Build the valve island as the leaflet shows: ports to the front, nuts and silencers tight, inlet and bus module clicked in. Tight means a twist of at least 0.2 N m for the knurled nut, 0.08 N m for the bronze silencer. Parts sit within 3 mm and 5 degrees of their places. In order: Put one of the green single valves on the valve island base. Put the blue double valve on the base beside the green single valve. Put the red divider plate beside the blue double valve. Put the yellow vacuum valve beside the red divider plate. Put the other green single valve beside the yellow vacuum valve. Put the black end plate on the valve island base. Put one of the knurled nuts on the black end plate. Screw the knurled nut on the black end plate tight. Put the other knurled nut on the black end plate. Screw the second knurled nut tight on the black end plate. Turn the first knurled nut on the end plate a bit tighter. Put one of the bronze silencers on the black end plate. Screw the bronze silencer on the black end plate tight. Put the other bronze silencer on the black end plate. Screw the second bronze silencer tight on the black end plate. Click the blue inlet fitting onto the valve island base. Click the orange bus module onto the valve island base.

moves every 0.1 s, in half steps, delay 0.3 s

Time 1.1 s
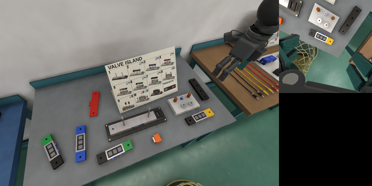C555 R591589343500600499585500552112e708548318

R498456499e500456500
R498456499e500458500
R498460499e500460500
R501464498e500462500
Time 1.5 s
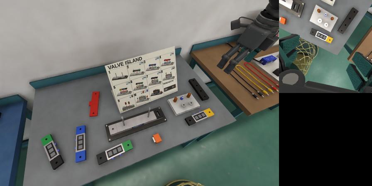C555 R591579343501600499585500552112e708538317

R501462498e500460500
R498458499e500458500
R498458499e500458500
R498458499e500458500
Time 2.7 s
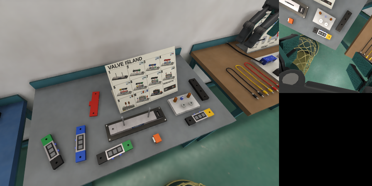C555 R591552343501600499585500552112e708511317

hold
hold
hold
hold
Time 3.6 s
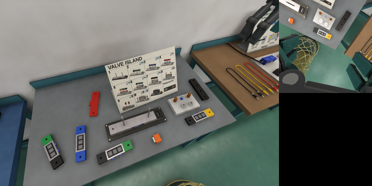C555 R592551343501600499585500552112e709507316

B497500507
B499500522
R496500500 B499500537
R499494488 B500500549
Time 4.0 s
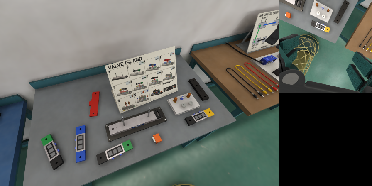C555 R607549334500600500588500547112e721508304

B500500559
R491502504 B500500567
B500500573
R499498497 B500500574
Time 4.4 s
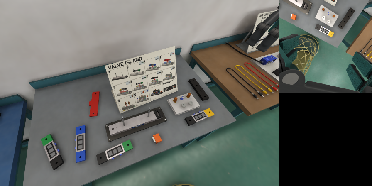C555 R590550334500600500583500556112e707507314

B500500571
B500500566
R500500500 B500500558
B500500547
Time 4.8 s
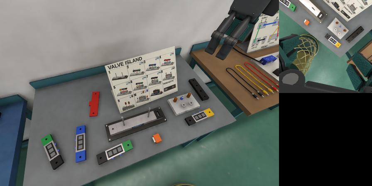C555 R556550326501600499569500572112e675507331

R504498497 B500500533
R504498497 B500500519
R504498500
R505500503
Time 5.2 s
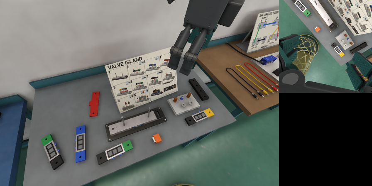C555 R530550314501600500555500583112e647507340

hold
hold
R497498496
hold
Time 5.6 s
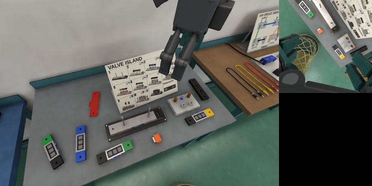C555 R526550312501600500552500585112e642507342

hold
hold
hold
hold
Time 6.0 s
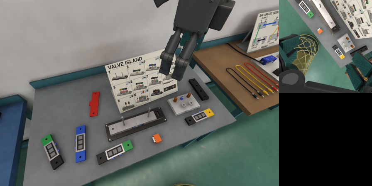C555 R526550312501600500553500585112e642507342

R489516492500494500467
R473536483500486500500
R453560474500476500500
R441578466500470500500e436504509
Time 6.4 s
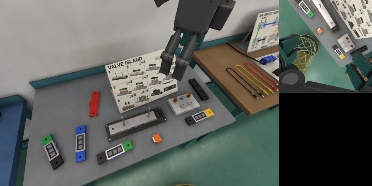C555 R526551312501600500552500585112e642507342

R435588460502466501500e424510511
R433592459502464501500
R431592460499464502500
R429594459499464502500e411516504
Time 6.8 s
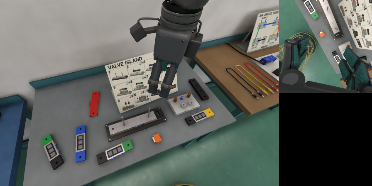C555 R516565306501600500535500594079e632507343

R431594460499462502500e410522503
R431594460499462502500e409524501
R432592458501464503500e406528497
R433594459501464503500e407534495
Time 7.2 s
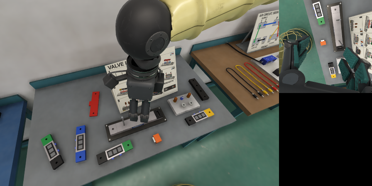C555 R501585297502600500508499600079e613509343

R436598463499466502500e410538494
R441602466499470502500e414542494
R450608471500474504500e421548494
R457612474500478504500e430550494
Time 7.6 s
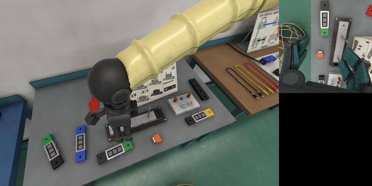C555 R487606289502600501481500598079e592515342

R467614482499482502500e437556495
R474616486499486502500e443558496
R482616490501490503500e451558498
R489606494e460554499
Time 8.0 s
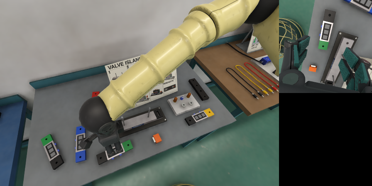C555 R476630282501600500463500593079e574525341

R495582497e471540498
R498554499e486528501
R502526501e496514503
hold
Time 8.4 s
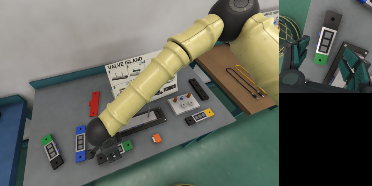C555 R473654281501600500457500590079e562537340

hold
hold
R499516497
R502532496
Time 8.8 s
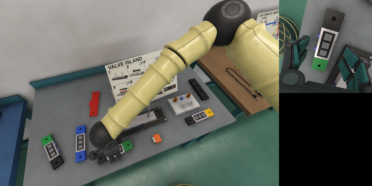C555 R473659281500600500458500591079e560541340

R502542496
R501542498500498500500e488526501
R501538498e488528501
R501532498
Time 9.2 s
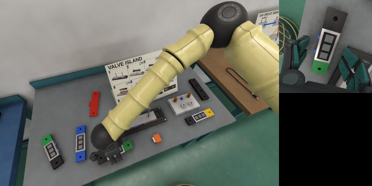C555 R474664280500600500458500591079e559542340

R500518500
hold
hold
R500498500500500500460
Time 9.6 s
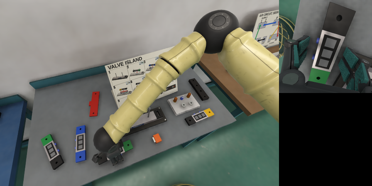C555 R474671280500600500457500590079e556547339

R500500500500500500460
R498500499500500500460
R500500500500500500460
R500502500500500500490
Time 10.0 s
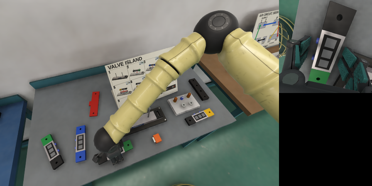C555 R474671280500600500457500590066e556548339

R500502500500500500490
R500502500500500500490
hold
hold
hold
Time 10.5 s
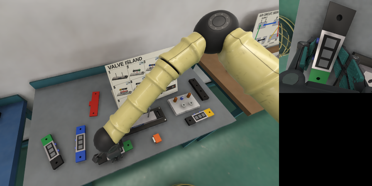C555 R474671280500600500457500590051e556547339

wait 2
R500480500
R502452501e519476506
R506414501e531454505
R512388504e544442508
R517376511500502500500e556438510
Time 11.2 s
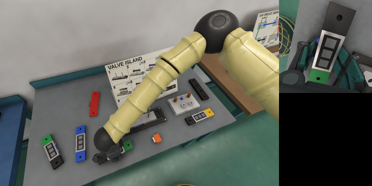C555 R474670280500600500457500590051e556547339

R524380522e566442513
R537400550500504500500e582456521
R550424575e598476533
R559456596499506497500e606496539
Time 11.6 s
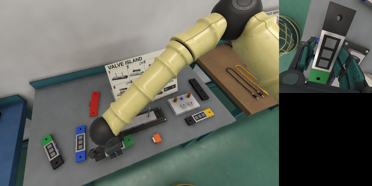C555 R476648282500600500457500591051e566535341

R563480607499506497500e605508537
R561496606500506500500e601514532
R556500598502506501500e592518527
R544506574e565518519
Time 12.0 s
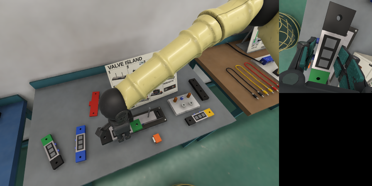C555 R486632297500600500460500592051e586530348

R529510547501502498500e539516512
R511506522
hold
R501498498
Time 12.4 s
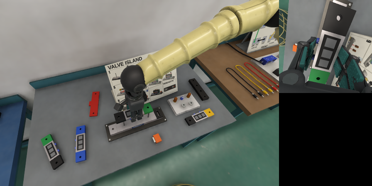C555 R498632317499600499464500593051e606534354

R501498498
R502498496
R515498490
R529496479
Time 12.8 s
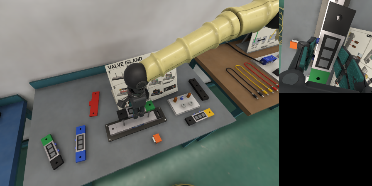C555 R499633320500600500464500593051e608535355

R548494467
R560494460e547502505
R566494458e553506506
R563494459e547508505
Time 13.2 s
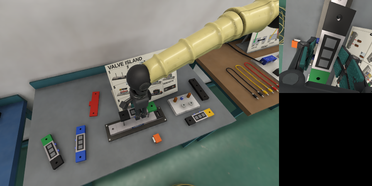C555 R502633318500600500464500593051e610534355

R550496466e535504503
R534496475500500500500
R517496486
hold
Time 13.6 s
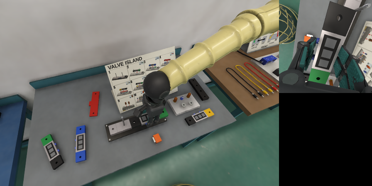C555 R516632309499600500464500593051e621535356

hold
hold
R485498508
R468498517
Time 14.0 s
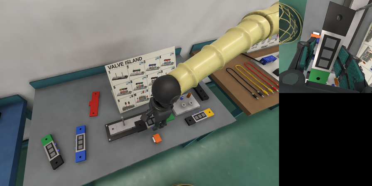C555 R521632306499600500464500593051e624535356

R451500528
R440500536e460500499
R437500541
R440500540
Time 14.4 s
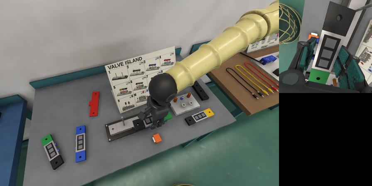C555 R518632308499600500464500593051e622534356

R452498531
R464498519
R482498508
hold
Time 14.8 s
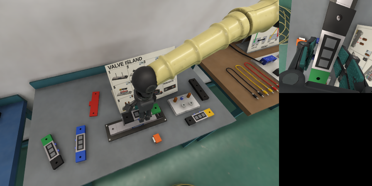C555 R504633317500600500464500593051e612534355

hold
hold
hold
hold
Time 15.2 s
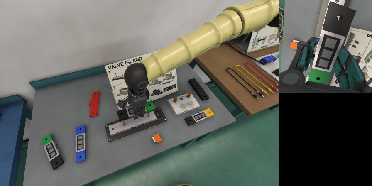C555 R500633320499600500464500593051e608533354

hold
R499496497
hold
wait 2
R501504498e504510505
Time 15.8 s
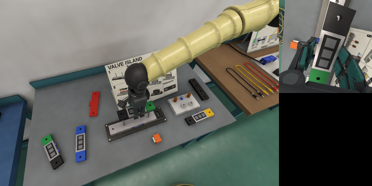C555 R500633319499600500464500593051e608533354

R502512496
R501514498
R499510497
R499510497
R501510498
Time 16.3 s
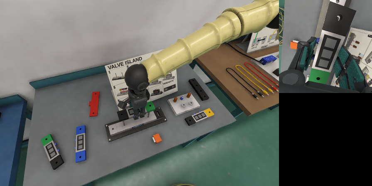C555 R500634319499600500464500593051e608535355

R501508498
hold
hold
hold
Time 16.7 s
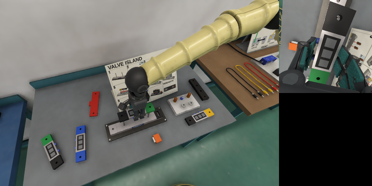C555 R500637319499600500464500593051e607535355

R501522498
R499548497
R498572499e480534507
R498584499498500499500e479540509
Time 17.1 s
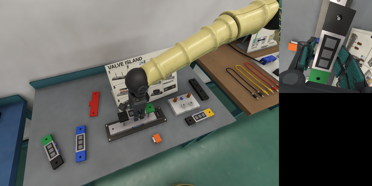C555 R500638319499600500464500593051e607536355

R499580497e477536505
R499564497
R499544497
R498524499
